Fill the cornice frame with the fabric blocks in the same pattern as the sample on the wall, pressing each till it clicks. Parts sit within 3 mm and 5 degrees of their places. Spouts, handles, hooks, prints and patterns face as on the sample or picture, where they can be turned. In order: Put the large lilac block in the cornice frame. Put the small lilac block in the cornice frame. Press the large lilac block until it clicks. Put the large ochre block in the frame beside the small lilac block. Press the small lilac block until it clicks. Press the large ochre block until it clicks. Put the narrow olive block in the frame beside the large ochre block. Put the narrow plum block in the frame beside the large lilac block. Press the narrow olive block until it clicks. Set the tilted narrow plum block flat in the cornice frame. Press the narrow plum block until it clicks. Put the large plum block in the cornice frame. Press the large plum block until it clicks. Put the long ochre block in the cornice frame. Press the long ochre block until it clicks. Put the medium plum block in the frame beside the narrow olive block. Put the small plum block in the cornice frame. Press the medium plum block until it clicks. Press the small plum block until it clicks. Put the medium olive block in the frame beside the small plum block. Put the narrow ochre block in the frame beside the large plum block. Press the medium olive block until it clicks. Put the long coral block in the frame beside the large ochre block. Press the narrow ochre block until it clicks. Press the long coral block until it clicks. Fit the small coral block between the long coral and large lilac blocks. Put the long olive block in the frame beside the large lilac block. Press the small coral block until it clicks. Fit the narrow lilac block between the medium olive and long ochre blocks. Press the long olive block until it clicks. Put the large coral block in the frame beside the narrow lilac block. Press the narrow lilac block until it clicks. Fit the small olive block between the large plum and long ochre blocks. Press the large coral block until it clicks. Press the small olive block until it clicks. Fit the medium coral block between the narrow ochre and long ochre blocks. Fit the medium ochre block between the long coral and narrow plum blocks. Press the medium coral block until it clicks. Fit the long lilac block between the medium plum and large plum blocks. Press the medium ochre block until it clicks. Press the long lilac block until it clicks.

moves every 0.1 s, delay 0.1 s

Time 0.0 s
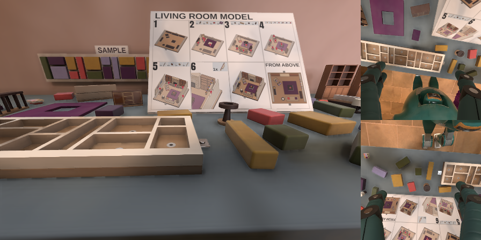C519 R536456290500600499401500486126t500425646i512574647m488574647e606420284 L466448308500600499599500514126t500575645i512426647m488426647e406412272

hold
R500497500e499502504 L500497500e500502503
R500491499e497502510 L500491499e500504508
R500483499501500500500e495499513 L500483499501500500500e500500511
R500477499e494493512 L500475499e502494509
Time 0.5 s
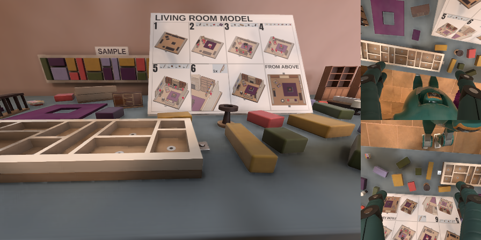C519 R536455290500600500401500486126t500425646i512574647m488574647e606423285 L467447308500600500599500514126t500575645i512426647m488426647e406415273

R500472499e493489510 L500470498e505490508
R500474499e494487506 L500474499e505487505
R500479499500500500500e496486503 L500479500e503485501
R500480499e497486502 L501480499e503485500
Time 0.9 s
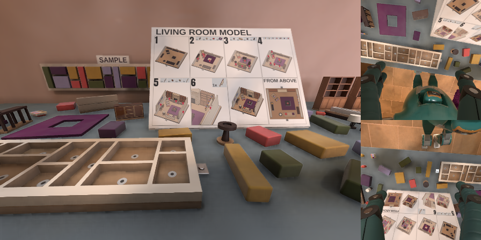C519 R536454288500600501401500486126t500425646i512574647m488574647e603429288 L467446306500600500599500514126t500575645i512426647m488426647e407421275

R500480500e497485501 L500479499501500500500e503485500
R499479500e497484500 L500480500e503484499
R499480500e497485499 L500481501e504484498
R500484501e497489500 L500484501499500500500e504486498
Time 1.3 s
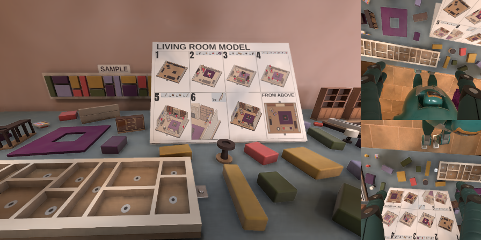C519 R536455286500600501401500486126t500425646i512574647m488574647e602433287 L467447304500600501599500514126t500575645i512426647m488426647e409425273

R500491502499500500500e499493499 L500492502e501487496
R500498503499500500500e500498500 L500499504499500500500e499491496
R500503502e498503502 L499505503
R500503501
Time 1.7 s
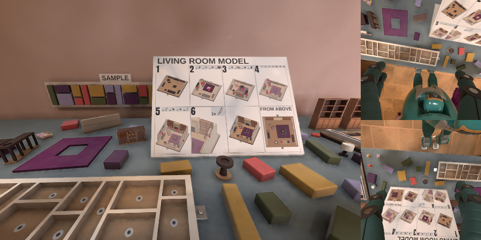C519 R536462286500600499401500486126t500425646i512574647m488574647e602438286 L467454304500600499599501514126t500575645i512426647m488426647e410428271

hold
R500499499500500500500
L500498499500500500500
B507499500
